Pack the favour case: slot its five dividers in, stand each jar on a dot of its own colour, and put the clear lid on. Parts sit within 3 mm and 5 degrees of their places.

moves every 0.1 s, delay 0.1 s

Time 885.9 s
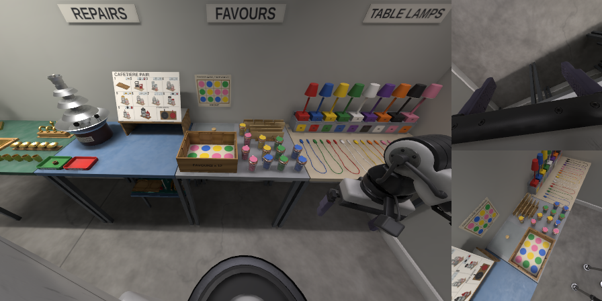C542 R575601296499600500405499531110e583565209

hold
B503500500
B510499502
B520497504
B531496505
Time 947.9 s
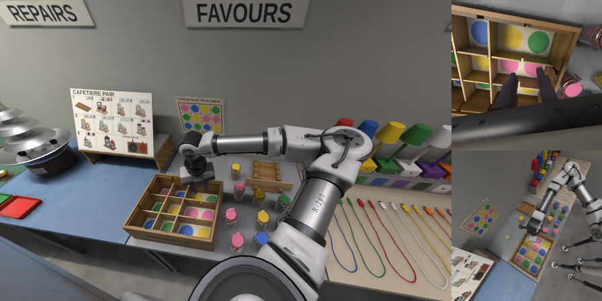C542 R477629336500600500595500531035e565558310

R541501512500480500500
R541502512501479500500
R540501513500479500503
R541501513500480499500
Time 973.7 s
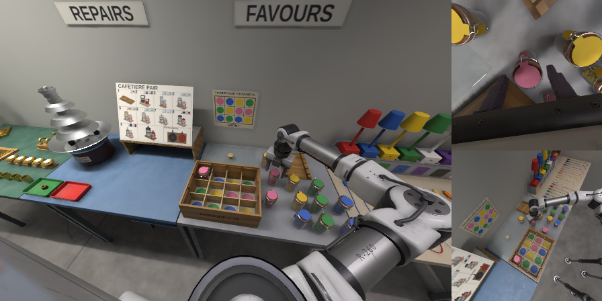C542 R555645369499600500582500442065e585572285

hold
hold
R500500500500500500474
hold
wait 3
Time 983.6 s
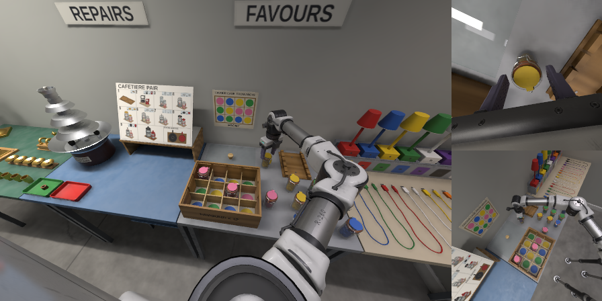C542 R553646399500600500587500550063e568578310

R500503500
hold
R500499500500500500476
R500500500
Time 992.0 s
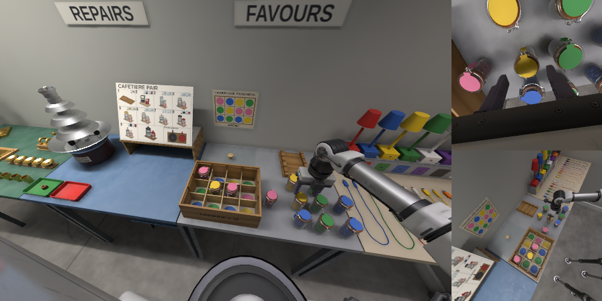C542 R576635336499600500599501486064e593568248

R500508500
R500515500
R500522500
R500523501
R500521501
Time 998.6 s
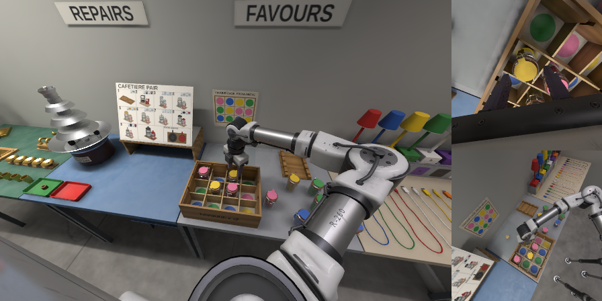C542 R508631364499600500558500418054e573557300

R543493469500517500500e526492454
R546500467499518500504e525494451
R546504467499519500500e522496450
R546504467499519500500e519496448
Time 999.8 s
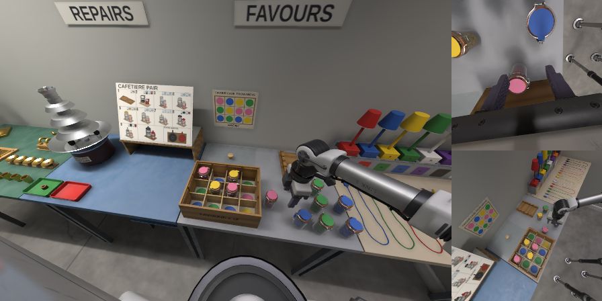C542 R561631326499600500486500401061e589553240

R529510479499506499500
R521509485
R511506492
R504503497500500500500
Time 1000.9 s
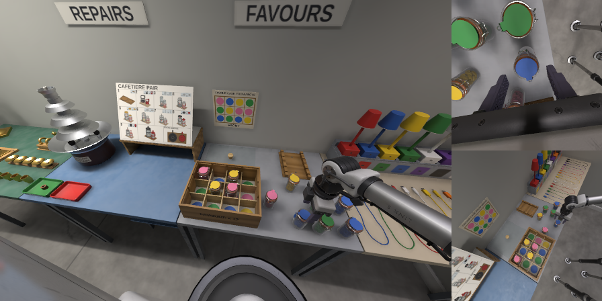C542 R572636318499600500478500402064e588555232

R500521501
R500523500
R500521500
R500516500e503512501
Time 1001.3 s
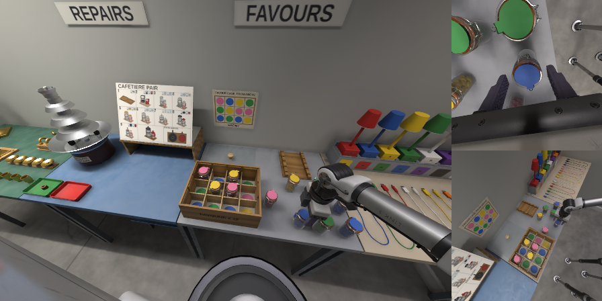C542 R572644318499600500478500402064e590559233

R500509500
hold
hold
R500500500500500500475
hold
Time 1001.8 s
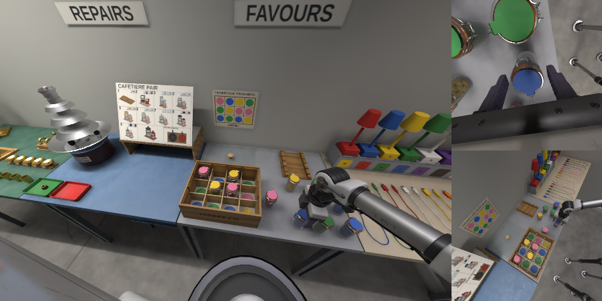C542 R572647318499600500478500402064e590561233

hold
hold
hold
hold
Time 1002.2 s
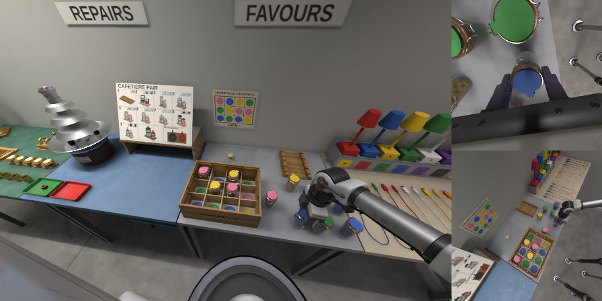C542 R572647318499600500478500402049e590561233

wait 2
R500489500
R500477500
R500462500
R499454500
R496447501500499500500
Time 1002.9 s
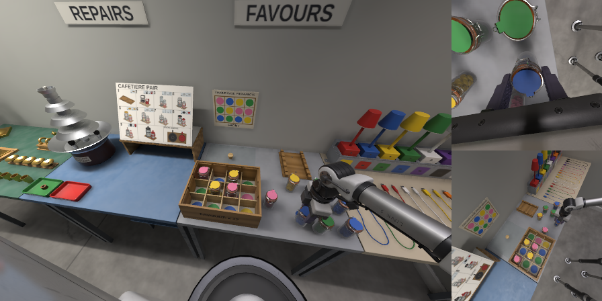C542 R572636318499600500478500402049e588554231

R490446502500498500500e495486496
R475454504500494500500e500498503
R460467506500490500500e502499513
R449483508500487500500
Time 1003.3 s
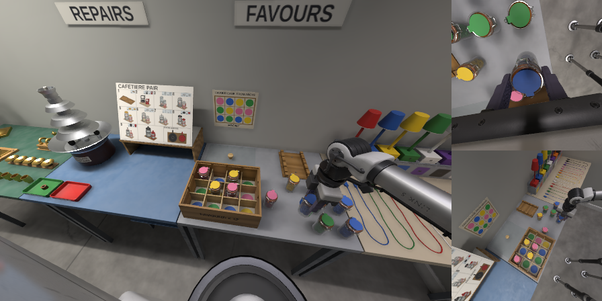C542 R566617319499600500484500401049e587550232

R444493509500486500500
R442499509500486501500e502497537
R441500509499486501500e507511544
R441501509500486501500e505513548
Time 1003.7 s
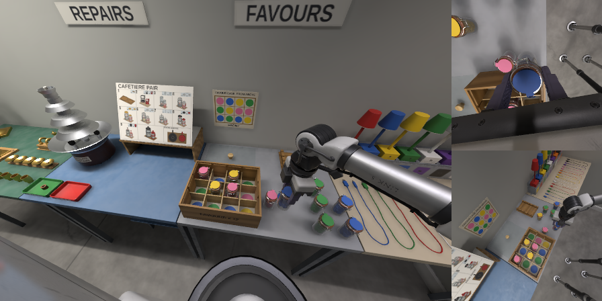C542 R544614323500600500502500400049e588549246

R442501510500485500500e499505553
R442500509500485500500
R442499509500486500500
R442500509500486501500
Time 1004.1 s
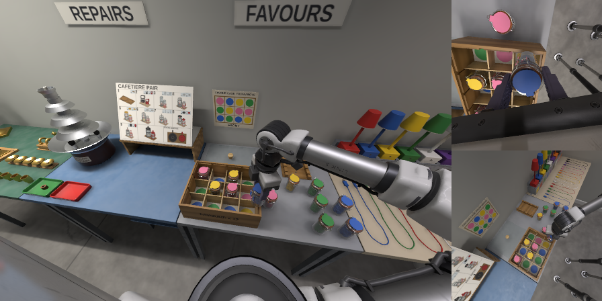C542 R520614326500600499523499403049e586549268

R442500509500486501500e479497559
R442500509500486501500e478512563
R441500509501486500500e473514563
R442500509501485500500
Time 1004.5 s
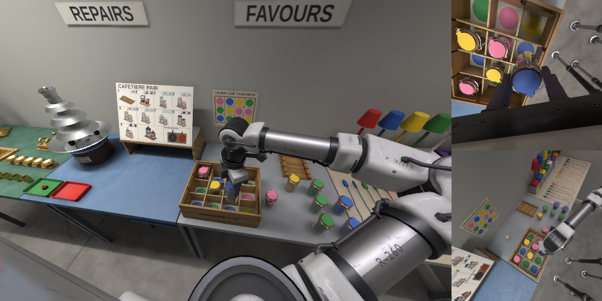C542 R497614329500600499541499409049e576551293

R442500509500486500500
R446501508500488501500
R451503508500491501500
R461504506
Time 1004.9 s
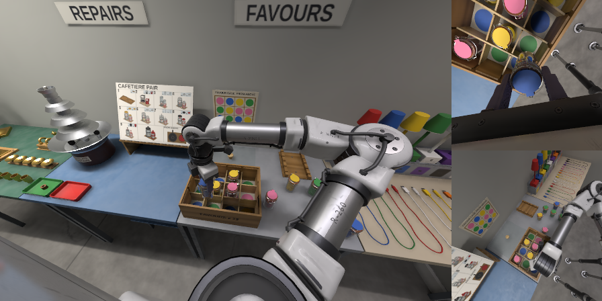C542 R474614333500600499557500418049e560549312

R472505504500498500500e476503522
R485504502
hold
hold
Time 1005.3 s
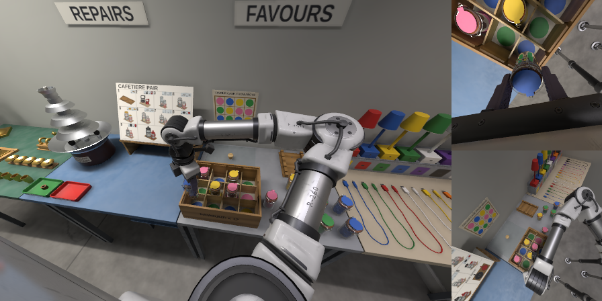C542 R464616334500600499560499420049e553550318

hold
hold
R500510500
R501521500
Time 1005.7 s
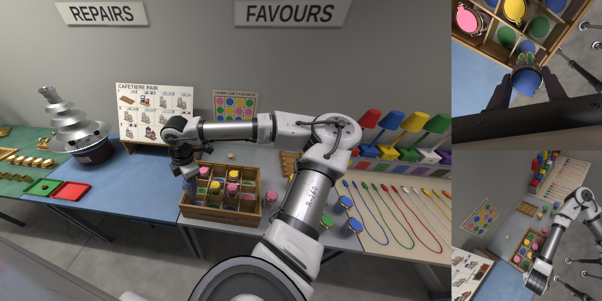C542 R464617334500600499560500420049e553551318

R501534500
R500540500
R500543500
R500540500
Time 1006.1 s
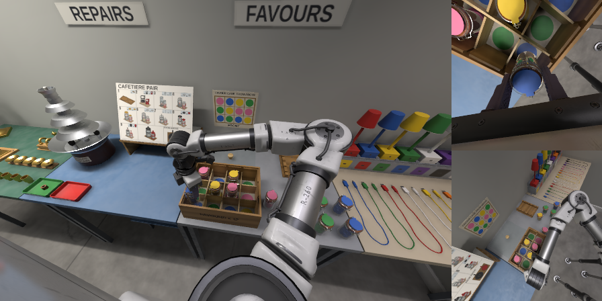C542 R465633334500600499560499420049e553557320

R500532500
R500523500
R500515500
R500511500500500500510
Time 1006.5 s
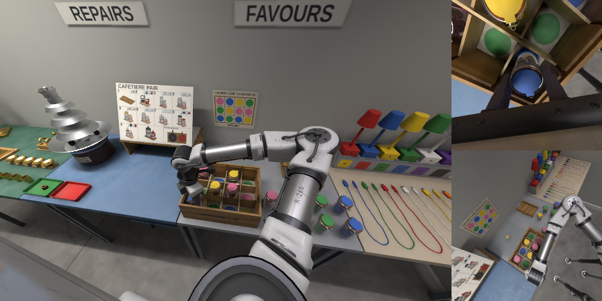C542 R465643334500600499560499420049e552562322

R500506500500500500505
hold
hold
hold
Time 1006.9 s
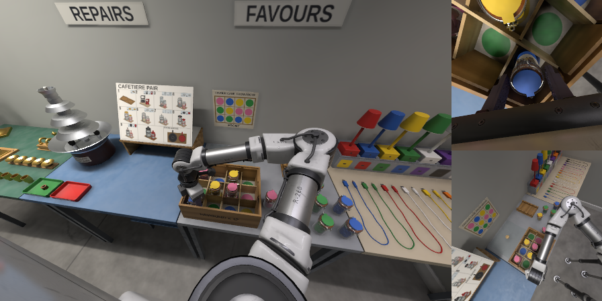C542 R465645334500600499560499420056e552563323

hold
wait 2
R500490500
R501478500
R503465500500499500500e506486492
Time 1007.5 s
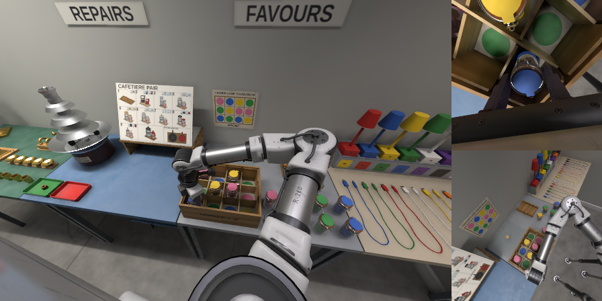C542 R465642334500600499560499420054e552561322

R508460502500498500500
R523467506500494500500
R540479510500490500503
R551492511500487500500
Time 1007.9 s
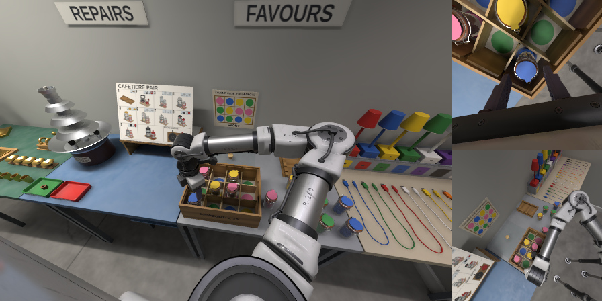C542 R471629336500600499564500423054e560556314

R555499512500487500500
R555503513500487500500
R555503513500486500505
R555503513500486500500
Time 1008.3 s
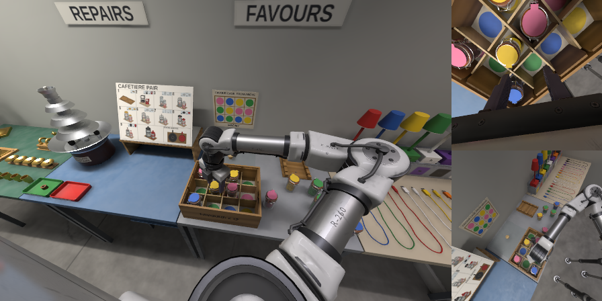C542 R492628341499600500577501436058e575559299

R555503513500486499500e524511466
R555503513500487499500
R555502513500486499500
R555502512500486500500
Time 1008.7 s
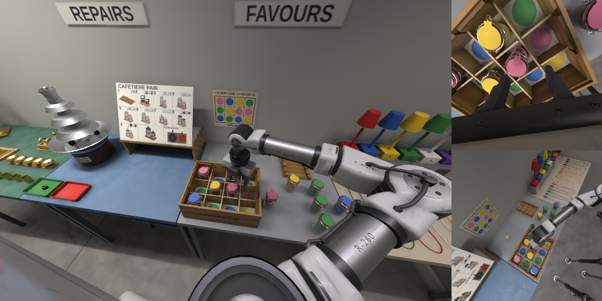C542 R514629346499600500588501452059e584563285

R554502512500486500503
R554503513500487500500
R555503513500486499504
R555503513500486499500
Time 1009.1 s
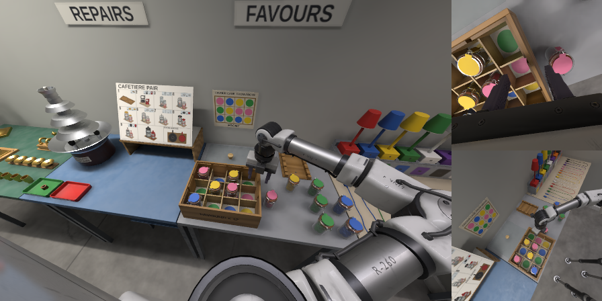C542 R536630351499600499595501469059e588566276

R555502512500486500505
R554502512500487500500
R553503512500487500500
R550505512501489499500
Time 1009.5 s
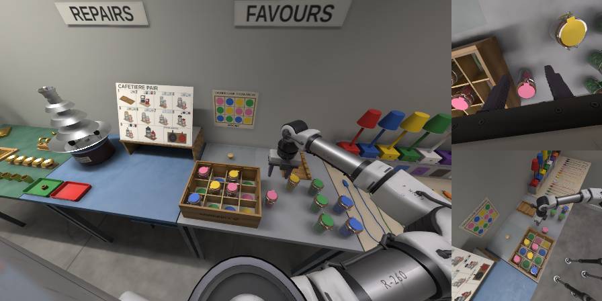C542 R558631356499600499599501487061e589568271

R545508511501492500500
R535510508500495500500
R525509506
R512506504
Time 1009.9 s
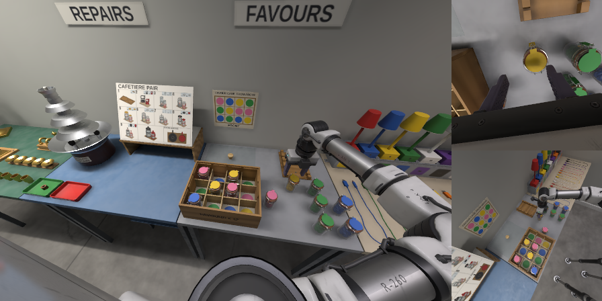C542 R574635360498600499600502498064e590571271

R504502502501500499500
Re501505498
hold
hold
